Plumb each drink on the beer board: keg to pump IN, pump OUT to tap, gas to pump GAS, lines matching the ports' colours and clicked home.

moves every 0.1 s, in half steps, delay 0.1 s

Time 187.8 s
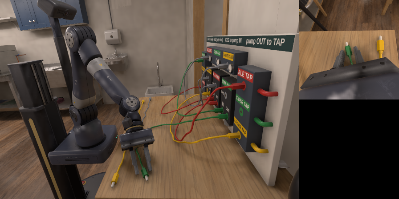C519 R487600358518570431403499474025e433494432

hold
hold
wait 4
R500498498
hold
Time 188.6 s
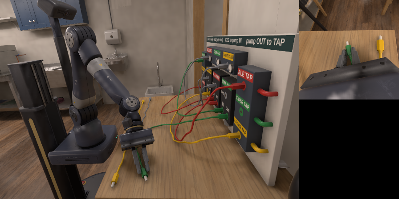C519 R487600358518570431403499474017e433494432

R498498500
hold
hold
hold
R500478500500498500500
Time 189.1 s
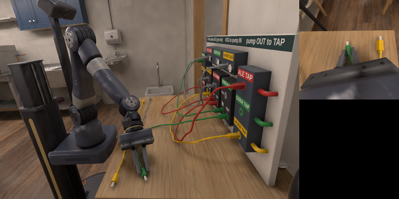C519 R487600358518570431403499474017e432494432

R500452500500494500500
R500424500502484500500
R502406502502474500500
R507402505500468498500
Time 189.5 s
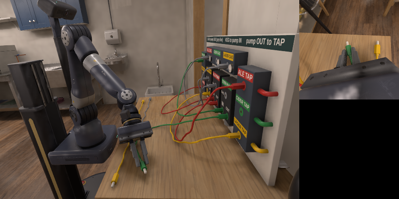C519 R487585358526571435407500463017e421490439

R512406508500466500500
R523408516500462500500
R535410529500460500500
R548416534500460500500
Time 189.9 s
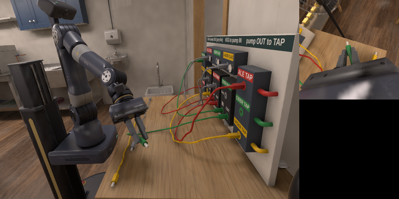C519 R491567361541571442418500442017e410489448

R558428533500460500500
R569448527500460498500
R579470521500460498500
R589492513500462500500
